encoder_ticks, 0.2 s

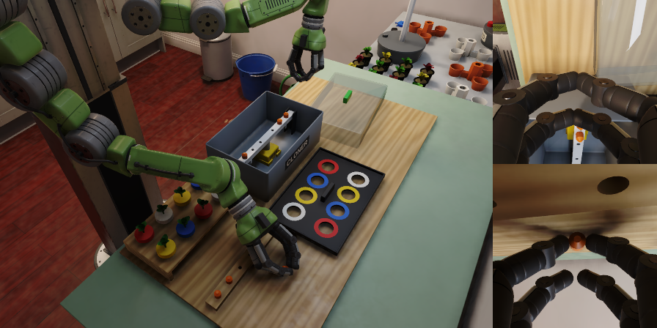R joints -20 8 10 71 131 51 123, 672 -91 37, 81 -14 -58, 17 99 0, 13, tips 18 -12 147, 18 17 147, -18 9 147, -18 -10 147. L joints 40 -13 81 40 126 154 -100, 416 423 161, 0 -21 -98, 100 1 0, 0, tips 18 7 142, 18 -2 143, -18 -5 141, -18 4 141. Torso joints 806. Base. Camera 857 -464 774, -43 56 -71, 82 58 -3
1822,2137,2157,2857,3536,2623,3443,13,18,-12,147,18,17,147,-18,9,147,-18,-10,147,2500,1895,2975,2502,3476,3795,905,0,18,7,142,18,-2,143,-18,-5,141,-18,4,141,806,0,0,2048

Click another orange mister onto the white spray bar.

1828,2132,2181,2871,3572,2667,3375,0,18,-13,147,18,17,146,-18,4,147,-18,-5,147,2500,1895,2975,2502,3476,3795,905,0,18,-3,136,18,16,131,-18,12,131,-18,-13,131,806,0,0,2048
